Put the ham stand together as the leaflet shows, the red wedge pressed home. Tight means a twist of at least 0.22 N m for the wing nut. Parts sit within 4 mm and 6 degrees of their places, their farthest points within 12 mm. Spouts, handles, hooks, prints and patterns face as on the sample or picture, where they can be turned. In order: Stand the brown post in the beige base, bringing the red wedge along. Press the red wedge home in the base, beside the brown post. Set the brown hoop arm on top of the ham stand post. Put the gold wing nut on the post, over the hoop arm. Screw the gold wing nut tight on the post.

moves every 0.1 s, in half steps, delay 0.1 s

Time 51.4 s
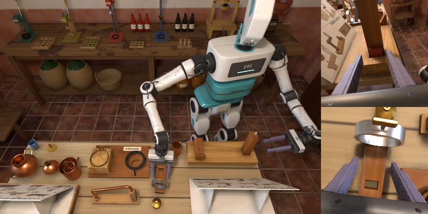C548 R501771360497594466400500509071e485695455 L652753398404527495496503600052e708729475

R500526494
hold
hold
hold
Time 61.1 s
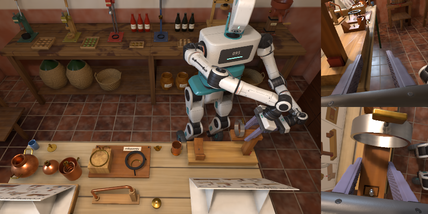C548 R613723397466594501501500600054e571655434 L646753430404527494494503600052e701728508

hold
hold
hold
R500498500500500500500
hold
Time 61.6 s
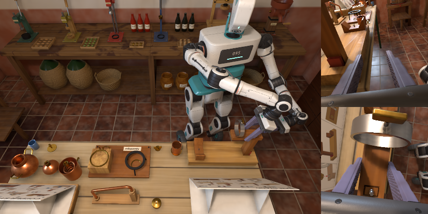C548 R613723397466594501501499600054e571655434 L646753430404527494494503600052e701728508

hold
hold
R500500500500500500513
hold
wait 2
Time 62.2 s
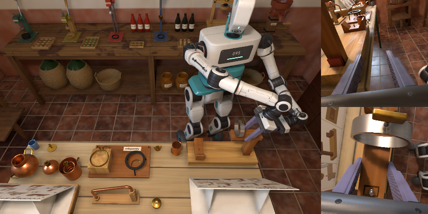C548 R613723397466594501501499600054e571655434 L646753430404527494494503600052e701728508

hold
hold
R503492500
R506474500
R510454501501498498500
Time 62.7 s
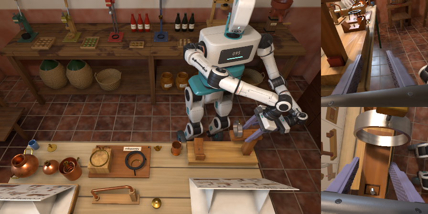C548 R613722397466594501501499600067e571655434 L646753430404527494494503600052e701728508

R513438503503490497500
R511438512505482494500e495454509
R508454528506476487500e463444503
R499472544508474481500e436450495
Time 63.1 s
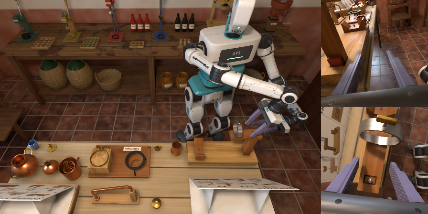C548 R616710398469595501494497600067e572648436 L646753430404527494494503600052e701728508

R492482559511474478500e418468491
R487484565509474477500
R481486568509474477500
R471490568509474477500
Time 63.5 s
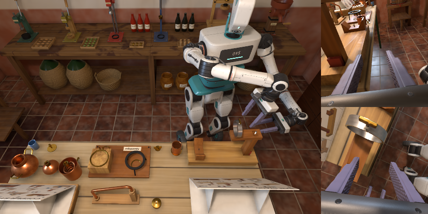C548 R614705410484599501472494596067e554640435 L646753430404527494494503600052e701729508

R460498563509474477500
R448502555507472480500
R437508546504468483500
R426512534504466485500
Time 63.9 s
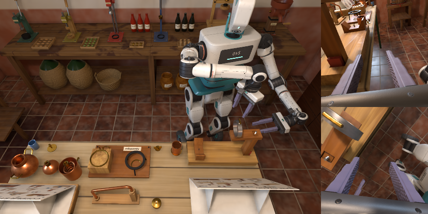C548 R606704424500600505452496588067e532641435 L646753430404527494494503600052e701729508

R412518520502466491500
R404524508500466494500
R399528501500466497500
R397530494500466500500
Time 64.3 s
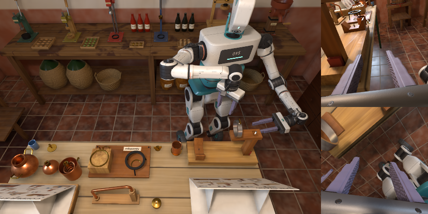C548 R587708429507600506430501572067e509648442 L646753430404527494494503600052e701729508

R398530487500466503500
R401532484499468504500
R401532481497470503500
R402534480497470503500e452520551
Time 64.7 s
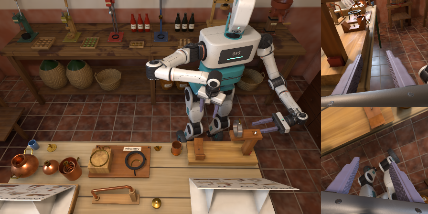C548 R564714427505600507414501552067e493656452 L646753430404527494494503600052e701729508

R402536477498470506500
R404538474498472506500
R406540475498474506500
R406542475496474505500
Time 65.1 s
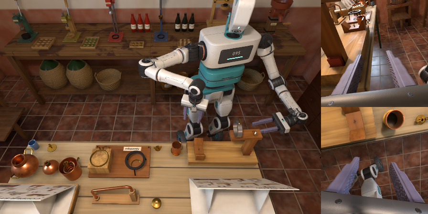C548 R543722422501600507405499532067e483661464 L646753430404527494494503600052e701728508

R409546475497474503500
R410550476497476503500
R413552476496478502500
R414556477496480499500
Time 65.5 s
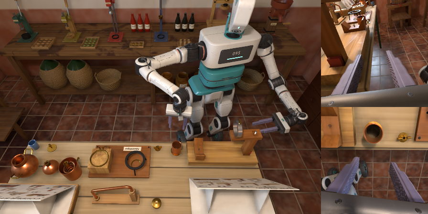C548 R522733417498600505401497513067e477665473 L646753430404527494494503600052e701728508

R419562478496482499500
R425568481496482499500
R433574483496482499500
R448578484495486496500
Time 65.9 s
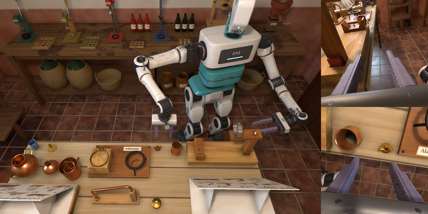C548 R504747412499600503400499498067e475667478 L646753430404527494494503600052e701728508

R471578491497490497500
R487570497497494500500
R498556499
R500540500
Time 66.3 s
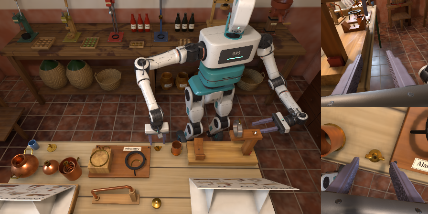C548 R496764410500600501401500490067e476669477 L646753430404527494494503600052e701728508

hold
R500504500500500500500
hold
hold
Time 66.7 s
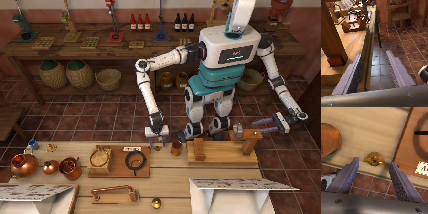C548 R496769410500600501401500490067e476670475 L646753430404527494494503600052e701728508

R500516500500500500496
R500532500
R502534501498498499500
R502528501
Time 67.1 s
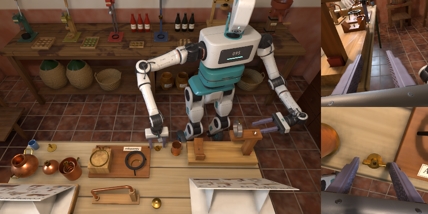C548 R496774410500600501401500489067e477671474 L646753430404527494494503600052e701728508

R499520502500500500500
R503520503
hold
hold
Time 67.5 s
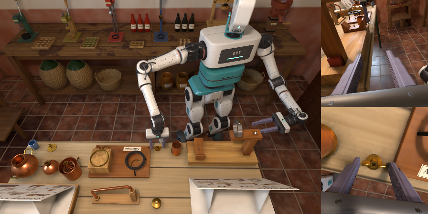C548 R495774410497600500401497490063e477671473 L646753430404527494494503600052e701728508

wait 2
R504508501501498493493
R504498501
R504496501
hold
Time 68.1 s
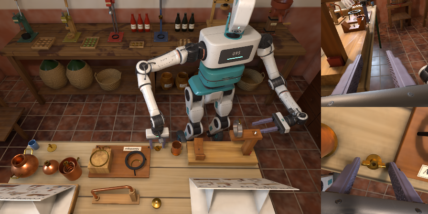C548 R496774410498600500401498489063e477671473 L646753430404527494494503600052e701729508

R499502502
R500508500
R500510500
R500510500
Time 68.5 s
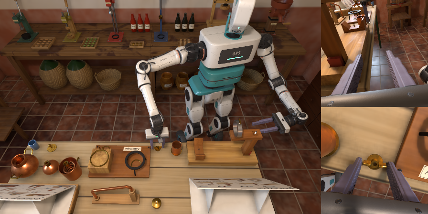C548 R496774410500600500401500489056e477671473 L646753430404527494494503600052e701728508

R500508500
R500506500
R500504500
hold
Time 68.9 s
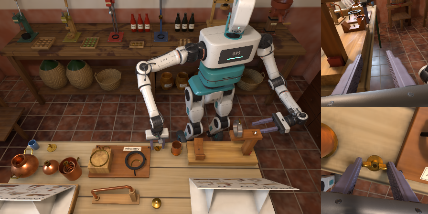C548 R496776410500600500401500489056e478672473 L646753430404527494494503600052e701728508

hold
R500500500500500500460
R500500500500500500460
R500500500500500500460
hold
R500500500500500500490
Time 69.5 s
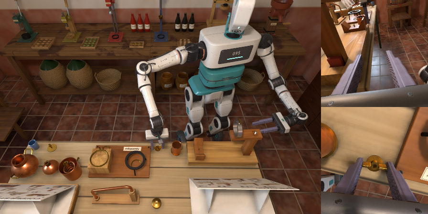C548 R496776410500600500401500489051e478672472 L646753430404527494494503600052e701728508

R500500500500500500490
R500496500500500500490
R502478501
R503458500500496500500
R509440502500486500500
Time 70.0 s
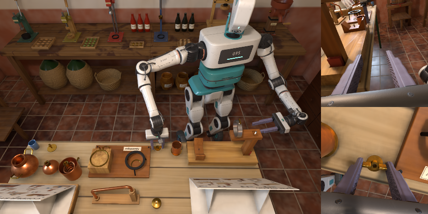C548 R496774410500600500401500489051e477671473 L646753430404527494494503600052e701728508

R519428508500476500500
R532424514500470500500
R547426519500466500500
R557432519502464501500
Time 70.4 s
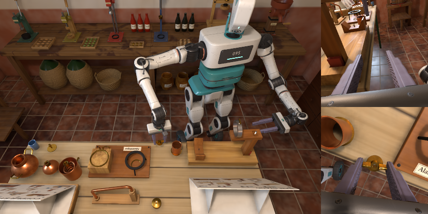C548 R500759412500600499404500473051e475669479 L646753430404527494494503600052e701728508

R563438522502464501500
R570442523502464501500
R573446522502464501500
R574452524503464500500
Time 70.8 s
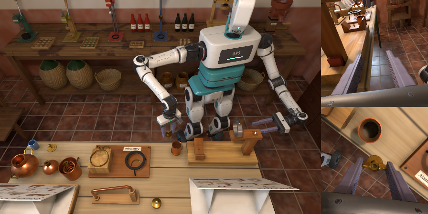C548 R514745416498600499415498447051e474667479 L646753430404527494494503600052e701728508

R576458522501464498500e512486471 Le500500500
R578462522501464498500
R580464523501464498500
R583470523503464500500
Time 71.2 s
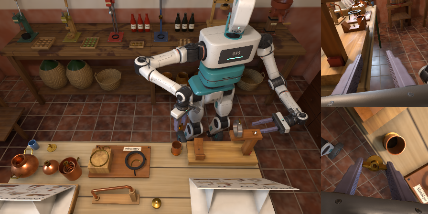C548 R531735421498600499433498425051e477665473 L646753430404527494494503600052e701728508

R583474520503464500500
R584476519501464498500
R584476519501464498500
R582478517501464498500
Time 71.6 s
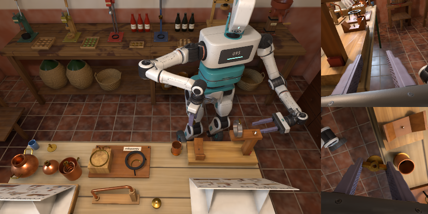C548 R550729426498600500457499410051e484662461 L646753430404527494494503600052e701728508

R582480515501464498500e551480446
R583482513501464498500e555480447
R583482510500464497500e560480451
R580482508500464497500
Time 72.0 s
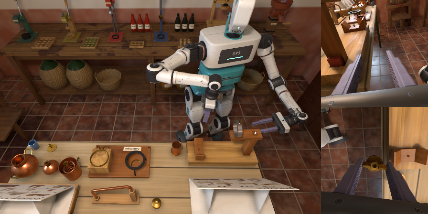C548 R568724430498600500484500401051e496658448 L646753430404527494494503600052e701728508

R578482503501464498500
R577484499501464498500
R575484495500464497500
R573482491500466497500
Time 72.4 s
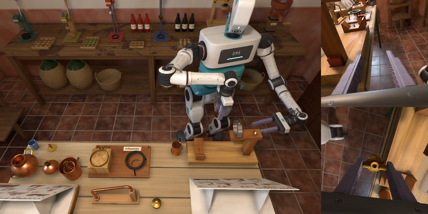C548 R586720430499600501512501401051e512655439 L646753430404527494494503600052e701728508

R570482486500466497500
R566482478500464497500
R563482472498464499500
R557482467498464499500
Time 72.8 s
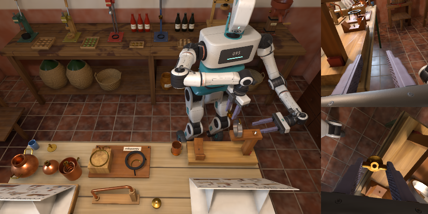C548 R602716427500600501539501408051e527654433 L646753430404527494494503600052e701728508

R552480460498464499500
R547482456498464499500
R543482455498464499500
R536484454497464500500
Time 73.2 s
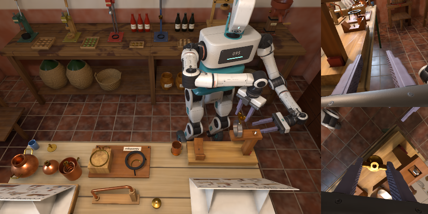C548 R614712419500600501563501422051e540653431 L646753430404527494494503600052e701728508

R533484455497464500500
R526486457498464499500
R522488458498464499500
R518490463498464499500
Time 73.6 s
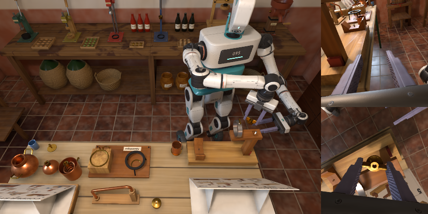C548 R621708409500600501582500443051e550652431 L646753430404527494494503600052e701728508

R516490469497464500500
R512492473497462500500
R509496477497462500500
R507498480500464500500
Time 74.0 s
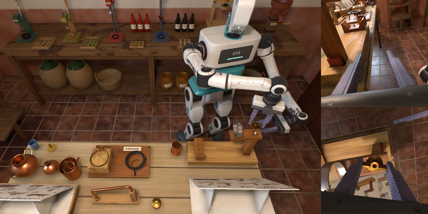C548 R625706402500600500595500468051e556651431 L646753430404527494494503600052e701728508

R506500487500464500500
R505500491498464499500
R504502493497466500500
R502504494499470502500
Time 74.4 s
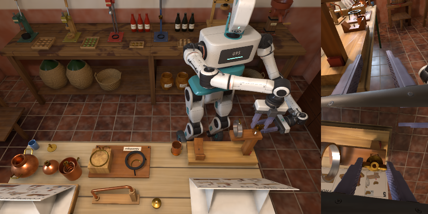C548 R626706398501600499600499496051e559652432 L646753430404527494494503600052e701728508

R501506496500474500500
R500508497500480500500
R500510497500486500500
hold
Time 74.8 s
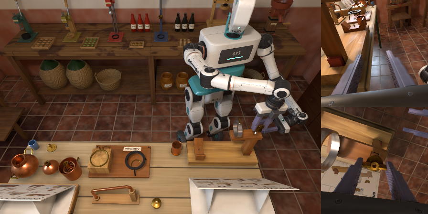C548 R626708397500600499599500516051e560653432 L646753430404527494494503600052e701728508

R500502500500498500500
hold
hold
hold
R500504500
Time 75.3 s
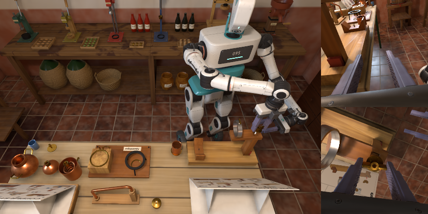C548 R626709397500600499598500519051e560653432 L646753430404527494494503600052e701728508

R499510502
R499512502
R500510500
R500510500
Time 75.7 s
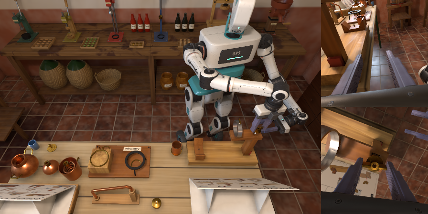C548 R626711397500600499598500519051e559654431 L646753430404527494494503600052e701728508

R498512499
R498512499
R499510502
R500510503
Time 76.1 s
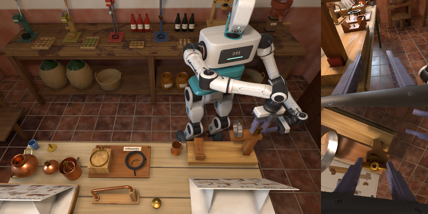C548 R626713397500600499598500519051e559655431 L646753430404527494494503600052e701728508

R500510500
R500510500
R500510500
R500508500
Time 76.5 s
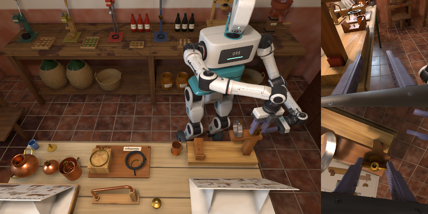C548 R626715397500600499598500519051e559656431 L646753430404527494494503600052e701728508

hold
hold
R500504500500544500500
R500504500500588500500
R500504500500602500500
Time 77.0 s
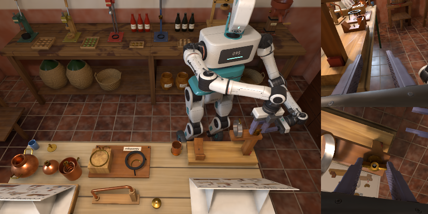C548 R626716397501600499600500506051e558657431 L646753430404527494494503600052e701728508

R500504500500602500500e499492502
R500504500500602500500
R500504500500604500500
R501504498500604500500
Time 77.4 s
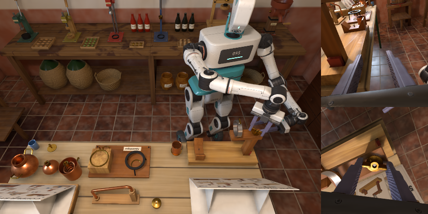C548 R626716397500600499576499435051e559655431 L646753430404527494494503600052e701728508

R501504498500604500500
R500504500500604500500
R500504500498602499500
R500504500498602499500
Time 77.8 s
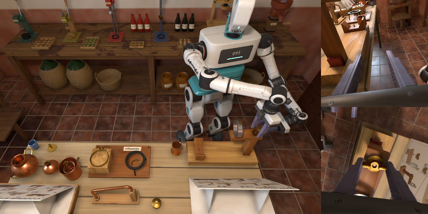C548 R626716397500600500507500400051e559655431 L646753430404527494494503600052e701728508

R500504497500604500500
R500504497500604500500
R500504500497604500500
R500504500497604500500
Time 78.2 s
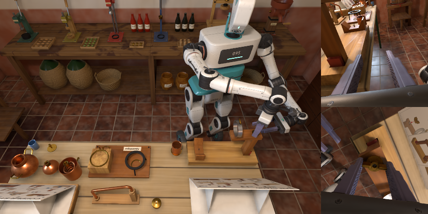C548 R626716397500600500434500424051e559654431 L646753430404527494494503600052e701728508

R500504497500596500500
R500504497499560502500
hold
R498504499499504502500
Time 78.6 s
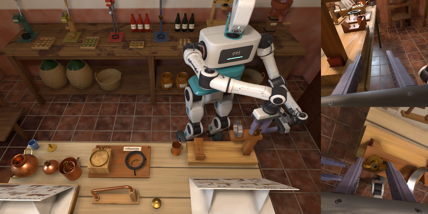C548 R626716397500600500402500479051e559654431 L646753430404527494494503600052e701728508

hold
R500500500500500500500
hold
hold
hold
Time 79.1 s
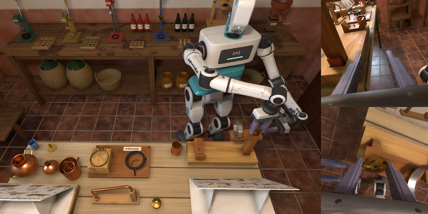C548 R626716397500600500402500480051e559654431 L646753430404527494494503600052e701728508

R500500500500500500511
hold
hold
hold
R500500500500496500500
